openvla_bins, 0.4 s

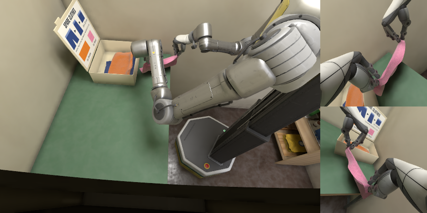R 106 -349 1017, -13 44 89, -85 -51 13, 1, tips 16 36 134, 25 52 135, 2 54 136, -11 50 131. L -68 -288 974, -2 40 92, -15 91 -40, 0, tips 16 -36 134, 26 -51 135, 3 -49 134, -11 -51 131. Base. Camera 1654, 3 -50 -87

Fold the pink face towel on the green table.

113 126 103 131 120 120 0 128 128 128 128 128 128 128 128 128 128 128 128 120 135 99 132 119 110 0 128 128 128 128 128 128 128 128 128 128 128 128 128 128 128
